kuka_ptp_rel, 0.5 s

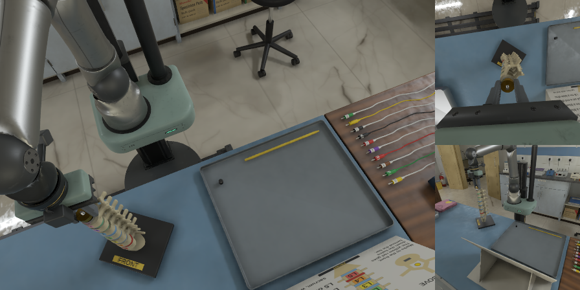R joints -25 7 -42 96 5 79 165, 461 -96 339, -1 1 -100, 5 100 1, 27. Torso joints 472. Base. Camera 732 114 904, -47 12 -87, 37 92 -7

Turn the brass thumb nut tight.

PTP_REL {A1 2.86, A2 -0.22, A3 3.40, A4 -0.13, A5 -0.67, A6 0.06, A7 -30.74}
GRIP(42.2)
